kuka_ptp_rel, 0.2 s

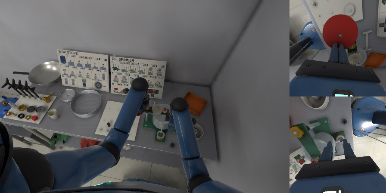R joints -20 9 101 0 -109 -68, 462 -80 193, 1 0 -100, -100 4 -1, 35. L joints -14 17 97 0 -114 -104, 512 107 231, 0 0 -100, 88 -48 0, 7. Torso joints 835. Base. Camera 102 13 951, 58 10 -81, 17 -98 0

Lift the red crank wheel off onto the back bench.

R: PTP_REL {A1 -0.91, A2 4.50, A3 -1.44, A4 -0.01, A5 -3.22, A6 0.57}
L: PTP_REL {A1 0.92, A2 -6.59, A3 4.00, A4 0.26, A5 2.77, A6 -8.08}
L: GRIP(0.0)
